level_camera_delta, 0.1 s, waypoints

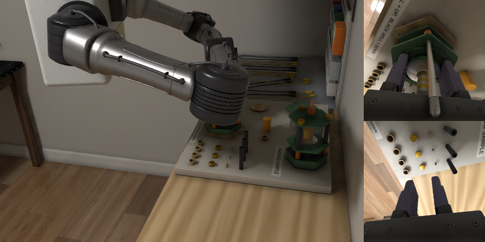R 77 535 1026, 0 100 0, 94 0 -34, 26. L 102 620 1209, 0 100 0, 97 0 23, 53. Base. Camera 728, -3 48 88, 100 6 0

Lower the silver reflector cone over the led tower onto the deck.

R500500500501502500500 L500504500500500500508 B500500500
